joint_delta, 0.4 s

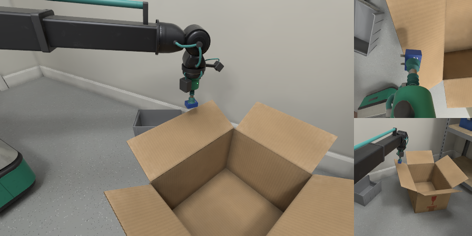R joints 51 84 233 224 2 -85 -32, 639 -718 358, 2 3 -100, -32 -94 -4, 0. Torso joints 153. Camera 164 -945 672, 70 41 -59, 50 -86 -1

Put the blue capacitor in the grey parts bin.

R437494488488496512607500
